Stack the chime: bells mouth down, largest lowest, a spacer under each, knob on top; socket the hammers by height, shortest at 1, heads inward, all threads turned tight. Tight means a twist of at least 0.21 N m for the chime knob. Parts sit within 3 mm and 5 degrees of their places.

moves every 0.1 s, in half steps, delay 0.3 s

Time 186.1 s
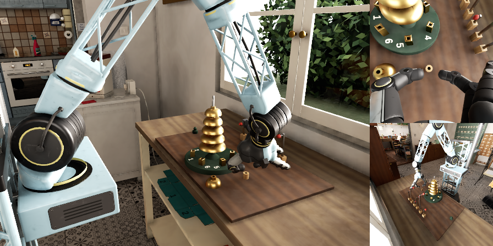C519 R548621466498581558598490518031t500472657i530625657m500526660r470622659e493465416

R499518507
R499510504
hold
R500500500
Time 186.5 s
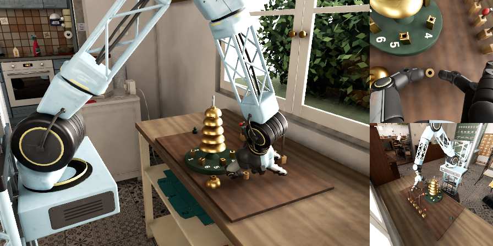C519 R548628469498581558598490518031t500472657i530625657m500526660r470622659e497469417

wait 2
R500502500t500504500m500497500r500502498
Rt500505500m500495500
R499502501
Rt500503500m500495500
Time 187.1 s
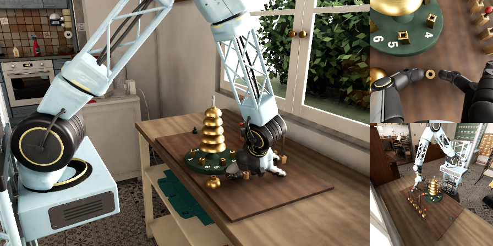C519 R548628469498581558598490518031t500472657i530625657m500526660r470622659e498469417

Rt500503500m500495500
Rm500495500
Rt500503500m500495500
Rt500500499m500498499
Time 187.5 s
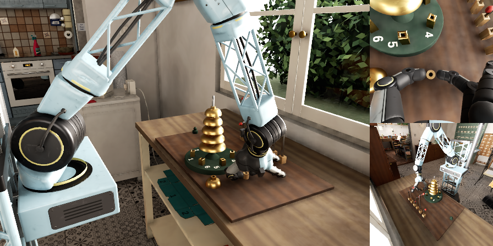C519 R547629469498581558598490518020t500476658i530625657m500520660r470621660e498470417

Rt500504498i500497503m500493496r500499500
Rt500507496i500493506m500488493r500496503
R501496499i500491507m500488493r500493505
R501486496t500509497i500492506m500487494r500493505
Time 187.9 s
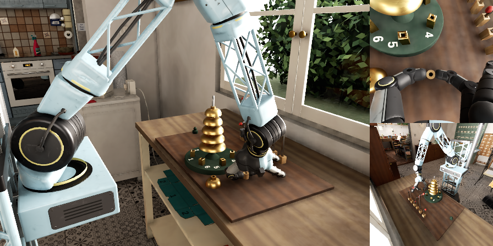C519 R547629469498581558598490518017t500477658i530625657m500517660r470621660e498470417

R501472490i500492506r500494504
R497454489500500503500t500508497i500492505r500497502
R493432493i500492505
R485416505500498503500i500492505m500486493r500503498
